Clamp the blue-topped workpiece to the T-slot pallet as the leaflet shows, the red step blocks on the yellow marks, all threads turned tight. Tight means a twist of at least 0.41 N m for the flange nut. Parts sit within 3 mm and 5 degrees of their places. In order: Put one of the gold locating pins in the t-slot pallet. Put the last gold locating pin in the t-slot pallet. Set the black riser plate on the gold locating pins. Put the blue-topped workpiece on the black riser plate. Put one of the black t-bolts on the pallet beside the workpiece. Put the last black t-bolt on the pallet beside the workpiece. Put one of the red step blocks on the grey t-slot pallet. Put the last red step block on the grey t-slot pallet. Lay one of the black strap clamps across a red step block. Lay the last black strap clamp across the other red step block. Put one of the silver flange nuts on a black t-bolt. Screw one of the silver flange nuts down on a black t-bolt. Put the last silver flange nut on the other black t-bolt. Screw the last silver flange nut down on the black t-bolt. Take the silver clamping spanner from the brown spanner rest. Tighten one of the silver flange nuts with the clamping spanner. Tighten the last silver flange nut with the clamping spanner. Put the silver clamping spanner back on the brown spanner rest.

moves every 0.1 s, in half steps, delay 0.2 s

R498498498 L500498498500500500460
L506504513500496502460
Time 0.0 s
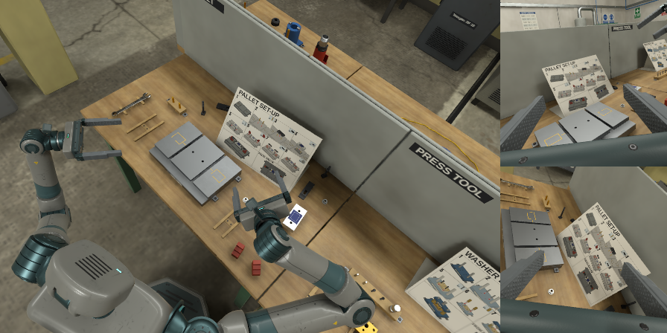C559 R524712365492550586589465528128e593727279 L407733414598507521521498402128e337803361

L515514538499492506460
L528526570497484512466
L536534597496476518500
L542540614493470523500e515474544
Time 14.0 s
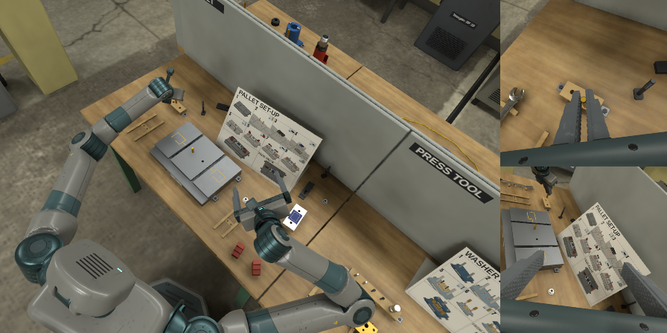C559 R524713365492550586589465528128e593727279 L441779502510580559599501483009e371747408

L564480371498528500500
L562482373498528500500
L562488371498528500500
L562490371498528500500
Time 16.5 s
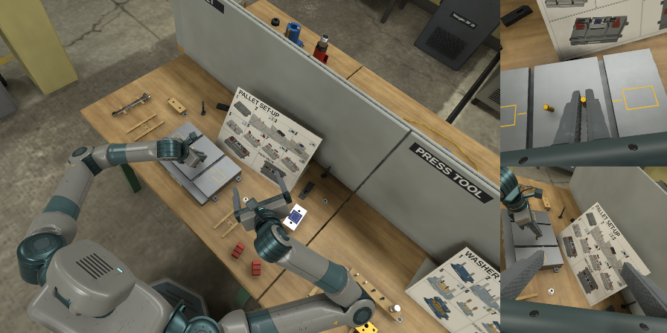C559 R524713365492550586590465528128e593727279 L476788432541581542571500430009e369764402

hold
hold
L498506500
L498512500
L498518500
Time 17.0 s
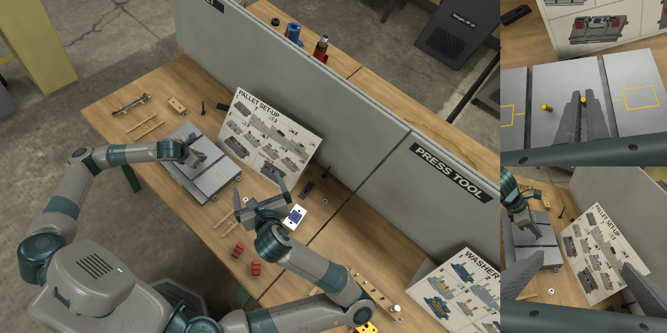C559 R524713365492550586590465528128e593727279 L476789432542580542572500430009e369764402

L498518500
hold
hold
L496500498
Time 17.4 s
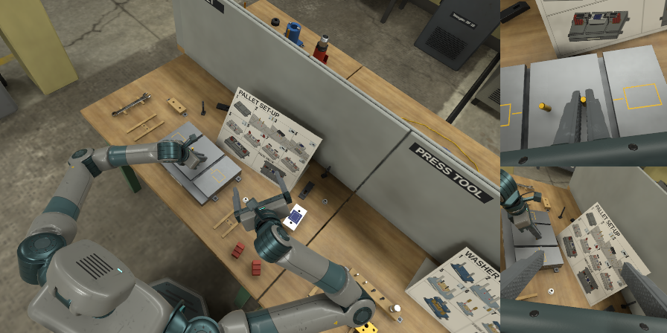C559 R524713365492550586590465528128e593727279 L476792432541581542572500430009e368766401

hold
hold
hold
L498502500500500502515
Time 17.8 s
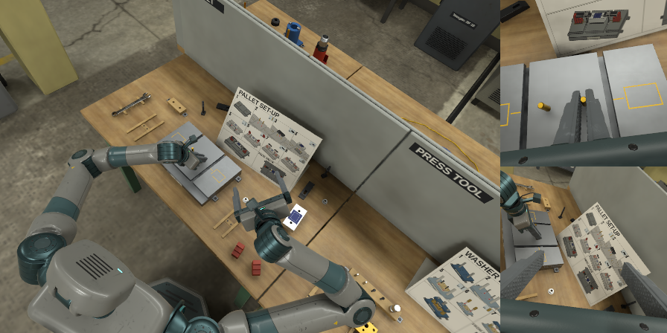C559 R524713365492550586590465528128e593727279 L476792432542580543572500430009e368766401

hold
L498498498
L498496498
R500508498494496501462 L498484498
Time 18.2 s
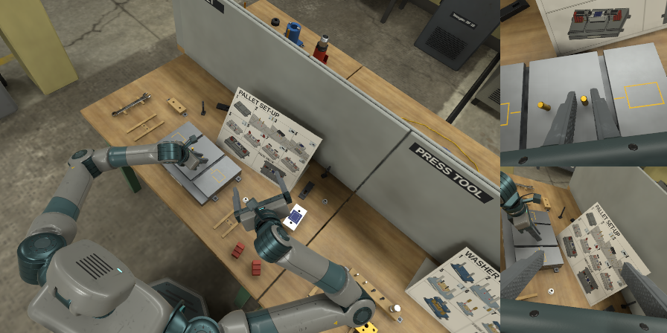C559 R524713365492550586590465528128e593727279 L476793432541581542572500430024e368766401

R504526499481490506500 L498462500
R513554496467482508500 L494436499500500500536
R523586491456476511500 L486418498500502500500
R532610484455476509500 L462410497498502500500
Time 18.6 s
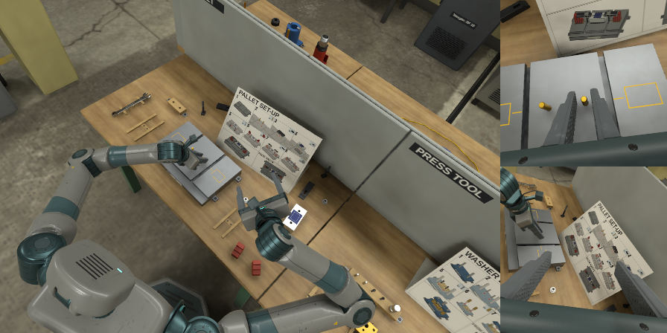C559 R525717365487557581589470535090e593728277 L476788432541581542572501430035e369764402

R535622480459478507500 L434410500498504502500
R533626476465482504500 L405416500498504502500
R531626476471484503500 L385430500498504502500
R531626476476488501500 L375444501498504502500
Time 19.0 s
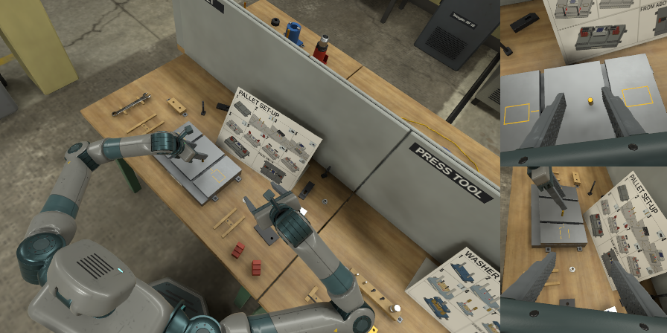C559 R530734363475573564584484551090e594736269 L469775432541581541571500429060e363755405

R531624480478490499500 L369454500498504504500
R531626480480492500500 L367462500496504503500
R530626482484492498500 L365468500496504503500
R530626484486494498500 L363476499
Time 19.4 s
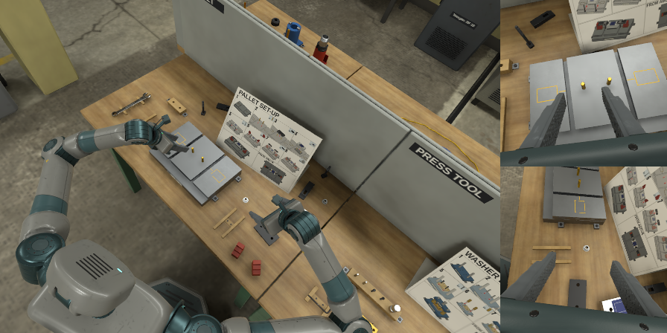C559 R536755359470581551580493559090e593744260 L449765432541582540569500427060e343749401

R528626487488494499500 L363480499498504502500
R526624489490496499500 L363488499498504504500
R525622493492496499500e491530475 L363492501498504504500
R521612494494496499500 L363500501498504504500
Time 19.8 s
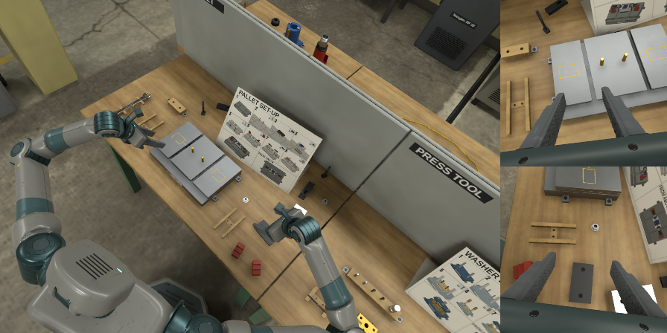C559 R541777357468585543578498563090e592750253 L426761432541583537567500426060e321744391

R519592496494498499500 L365504502
R512564497 L377512499498504502500
R506534499498500498500 L400516498
L432514500
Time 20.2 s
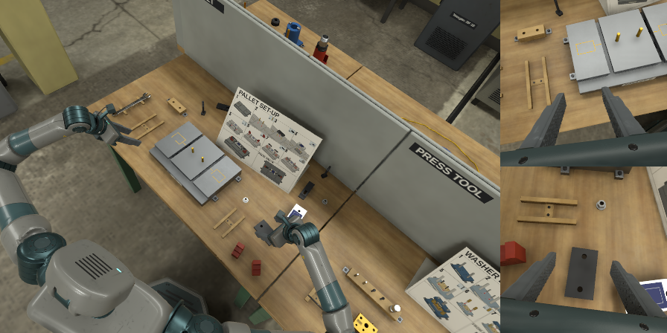C559 R544795356467586539576500565090e591754250 L403762433541584535566500424060e301737376

R500502498 L464508500
hold
L496500498
hold
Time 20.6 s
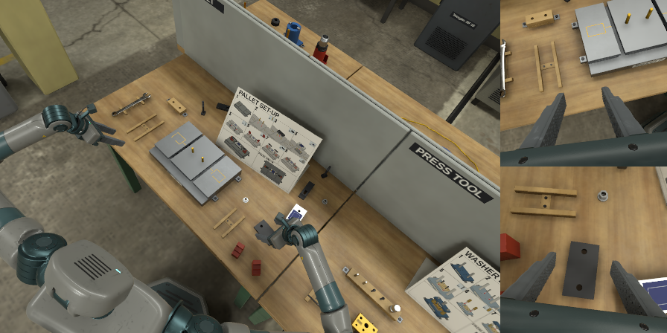C559 R545798356468587538576500565090e591755250 L392764433541585534565500424060e294732368

hold
hold
L500498498
R500496498 L502498498
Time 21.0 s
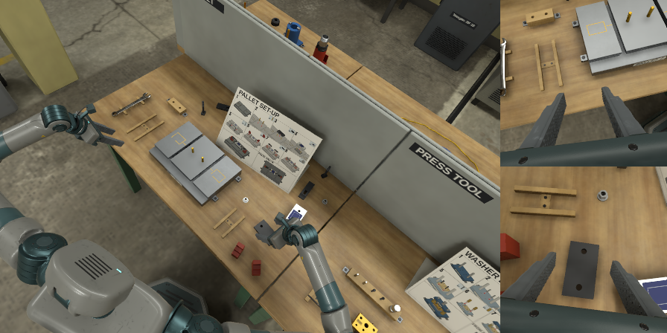C559 R545798356468587538576500565090e591755250 L391764433541585534565500424060e294732368

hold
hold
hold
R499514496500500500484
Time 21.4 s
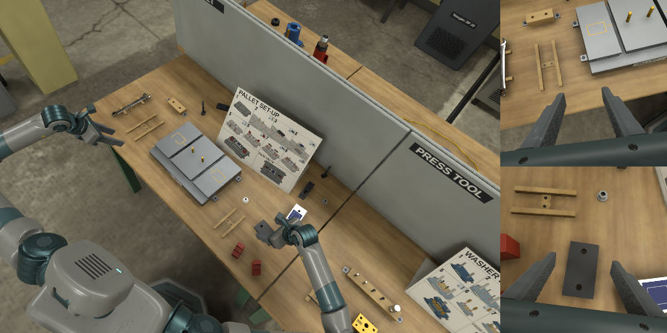C559 R545798356468587538576500565090e591755250 L392764433541585534565500424060e294732368

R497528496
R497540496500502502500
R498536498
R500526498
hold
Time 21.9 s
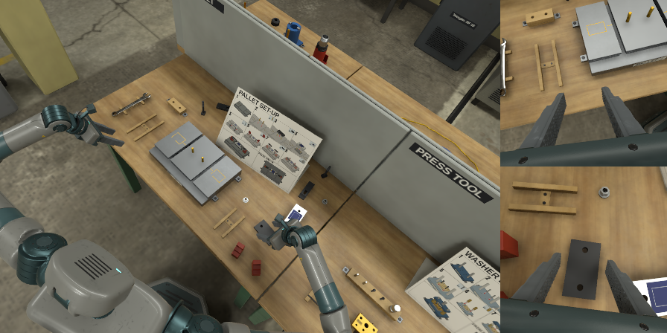C559 R545803356468587538577500564074e590756249 L392764433541585534565500424060e294732368

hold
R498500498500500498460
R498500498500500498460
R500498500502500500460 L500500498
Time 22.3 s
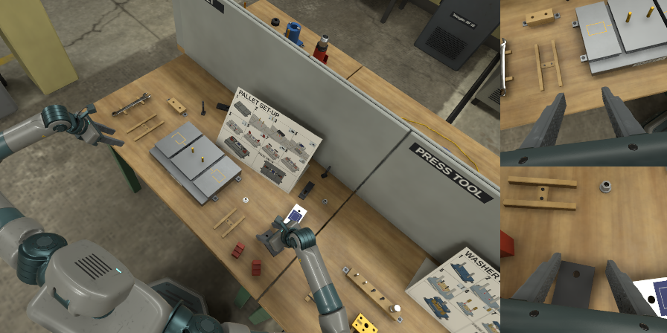C559 R545805356467587538577501564060e590757249 L392764433541585534565500424060e294732368

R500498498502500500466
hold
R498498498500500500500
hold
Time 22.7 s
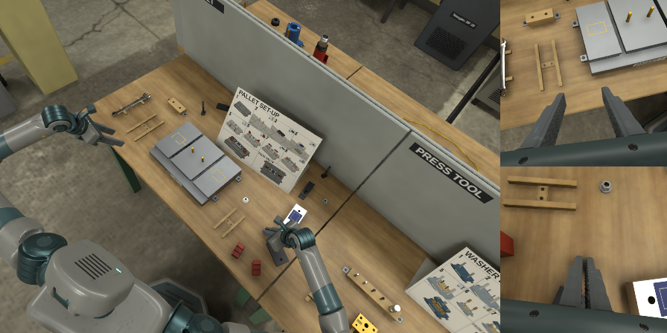C559 R545805356468586539577500564000e590757248 L392764433541585534565500424060e294732368

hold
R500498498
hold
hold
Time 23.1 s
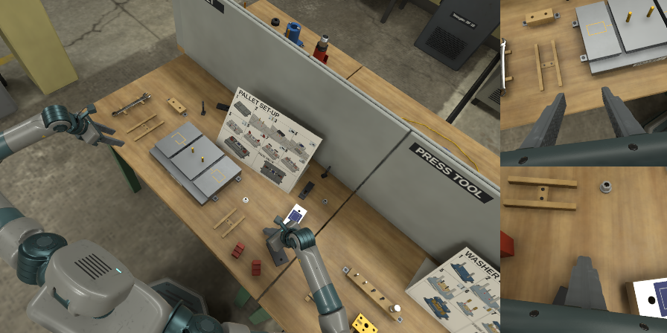C559 R545805356468586538577500564000e590757249 L392764433541585534565500424060e294732368

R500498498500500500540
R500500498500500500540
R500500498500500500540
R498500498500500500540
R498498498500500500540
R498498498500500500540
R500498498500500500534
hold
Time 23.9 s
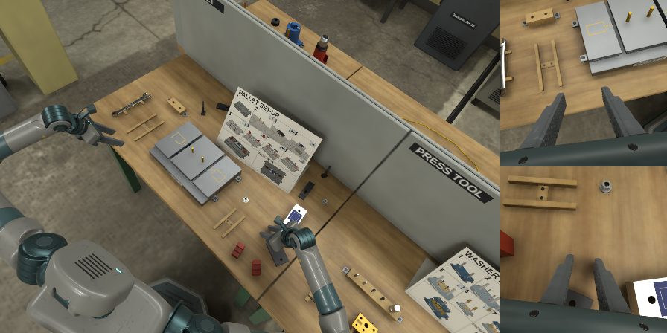C559 R545805356468586538577500564054e590757249 L392764433541585534565500424060e294732368

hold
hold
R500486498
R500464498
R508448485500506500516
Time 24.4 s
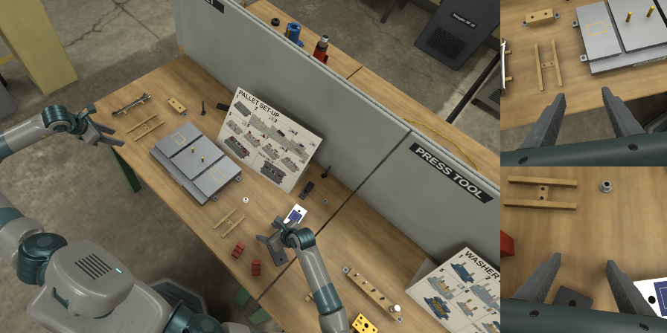C559 R545805356468587538577501564074e590757249 L392764433541585534565500424060e294732368

R521444462500518500500
R536456434500530500500
R549476411500538500500
R550494407502536500500
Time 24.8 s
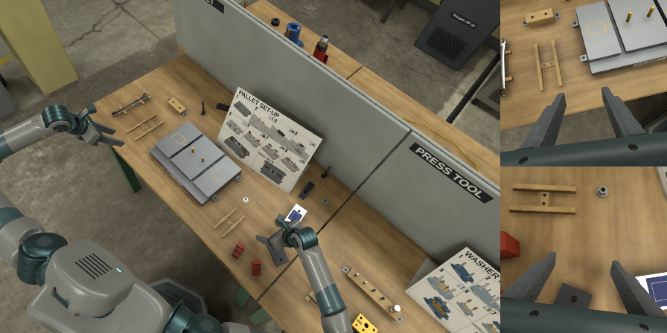C559 R548797351471587541582500557090e591750243 L392764433541585534565500424060e294732368

R542510421500528500500
R529514445500518500500
R516510472
hold
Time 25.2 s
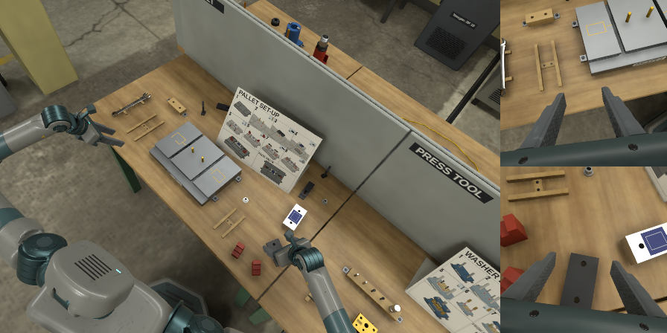C559 R555797338479586546591500542090e591736225 L392764432541585534565500424060e294732368

hold
hold
hold
hold
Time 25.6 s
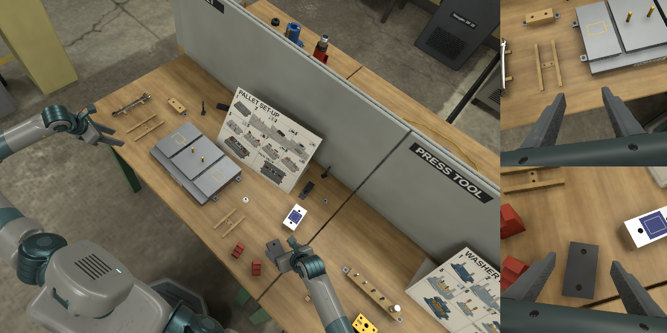C559 R556798336480587546592500540090e591734223 L392764433541585534565500424060e294733368

R498516498500500500484
R498530498
R496542498500502500500
R498538498
R498526498
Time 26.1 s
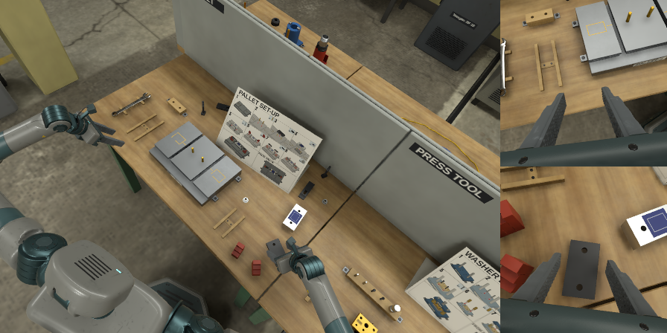C559 R556802336480587546592500540074e590736223 L392764433541585534565500424060e294732368

hold
hold
R500498500500500498460
R500498498500500498460
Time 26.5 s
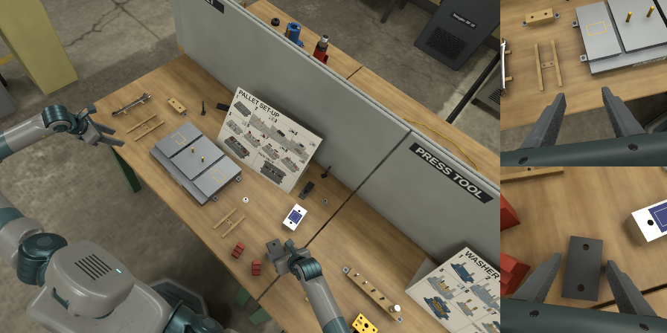C559 R556806336480587546592500539074e590737223 L392764433541585534565500424060e294732368

R498498498500500500460
R498498498500500500490
R498498498500500500490
R498498498500500500490
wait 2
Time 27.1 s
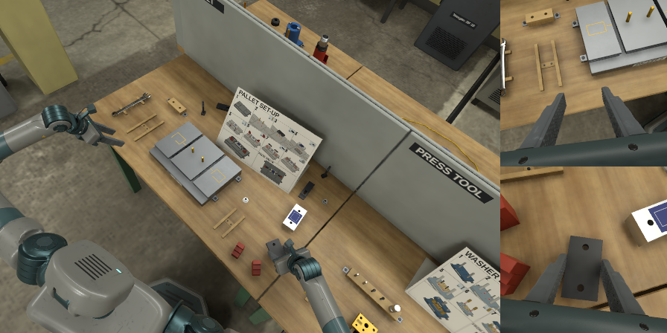C559 R556806336480587546592500539055e590737223 L392764433541585534565500424060e294732368

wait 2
R496470503500498500500
R488444513500496500500
R467420538502492500500
R442418561502490500500
R423426583502488500500e508582632
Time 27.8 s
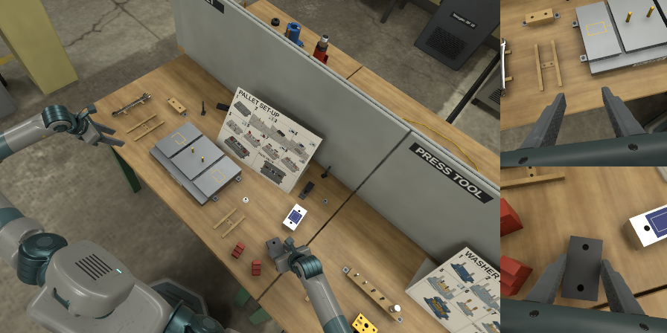C559 R553797339479587545591500542055e591738226 L392764433541585534565500424060e294732368

R414438596500488500500e502584661
R411450602500488500500e493574674
R406456605502490500500e482558677
R406462605502490500500
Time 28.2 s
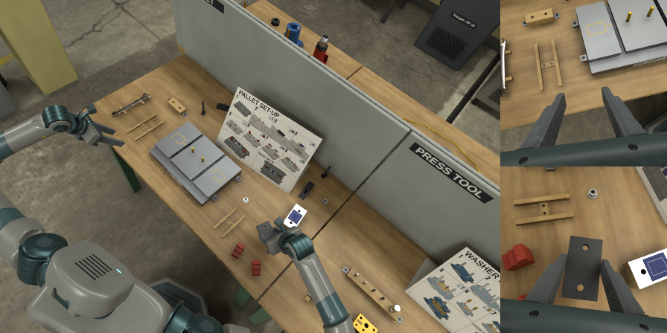C559 R539788356476587543588500548055e592752250 L392764433540585534565500424060e295733369

R405466603502490500500
R405470603502490500500
R406472605502490500500
R406474605502490500500
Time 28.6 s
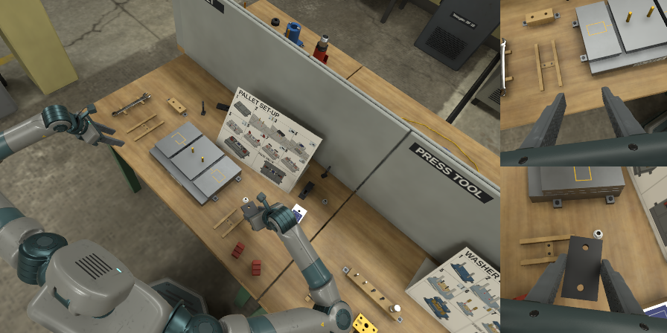C559 R523783374474587542585500553055e586759279 L392764433540585534565500424060e294733368

R406476605502490500500
R405478603502490500500
R406480605502490500500
R407482603502490500500
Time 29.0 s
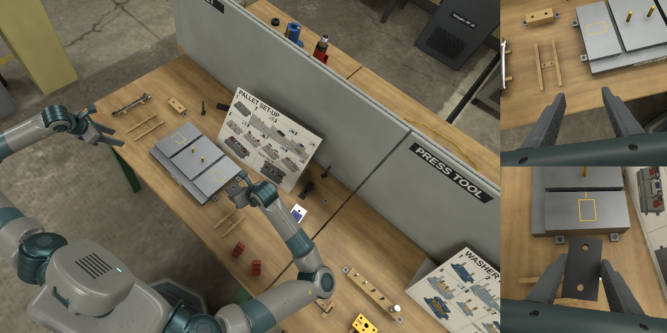C559 R509780390471587540582500558055e576759304 L392764433540585534565500424060e294732368

R406484605502490500500
R407488603502490500500
R406490605502490500500
R408492606504490500500
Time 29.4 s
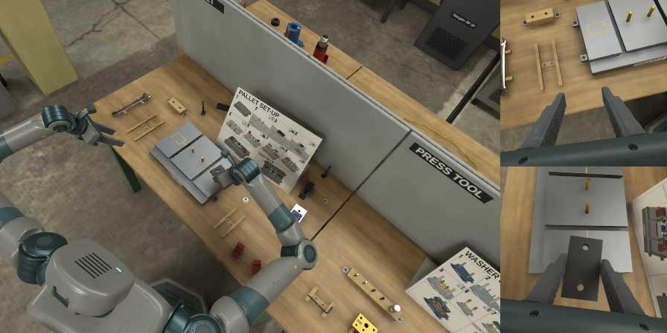C559 R492778409469587538578500563055e562757324 L392764433541585534565500424060e294732368

R408494606504490502500
R411500602504488502500
R416508594502488500500
R437524571502490500500
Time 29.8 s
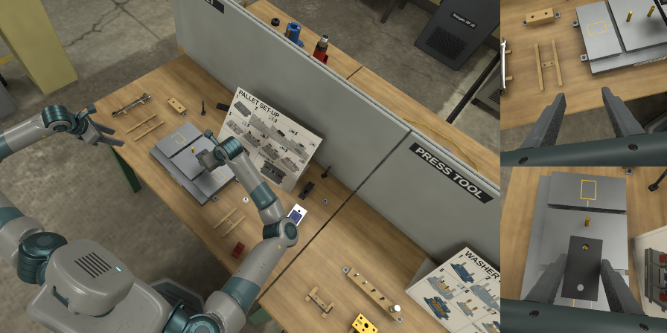C559 R476778427466587536574501568055e546753339 L392764433541585534565500424060e294732368

R462534544502492500500
R486530518
hold
hold
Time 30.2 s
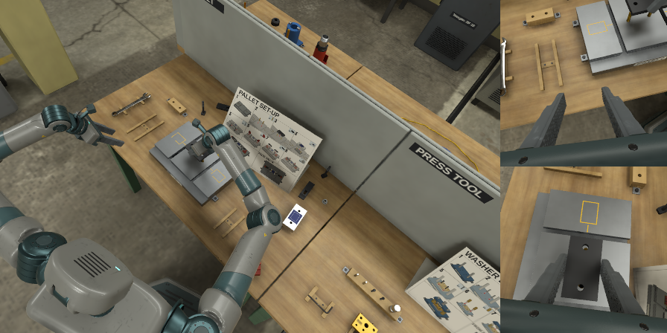C559 R467783437465587534570500572055e535752346 L391765433541585534565500424060e294732368

hold
hold
R502504498
R504512499502502502500
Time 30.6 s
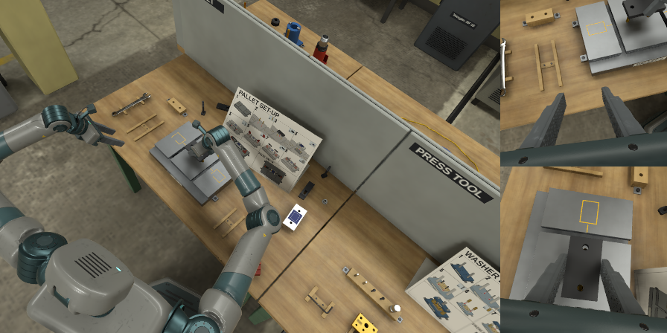C559 R467784437464587535570500572055e535752346 L392764433541585534565500424060e294732368

R504516497
R504512497
R502508496
R500508496 L500496496
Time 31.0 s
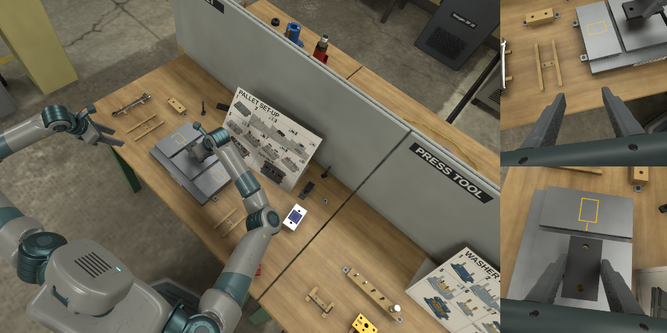C559 R468787437464586535570500571055e536754345 L392764433541585534565500424060e294732368

hold
hold
hold
hold
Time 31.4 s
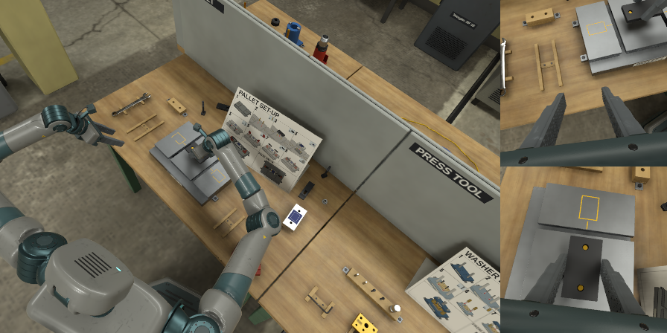C559 R468788437464586535570500571055e536755344 L392764433541585534565500424060e294732368

hold
hold
hold
R502494496
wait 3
R500498496
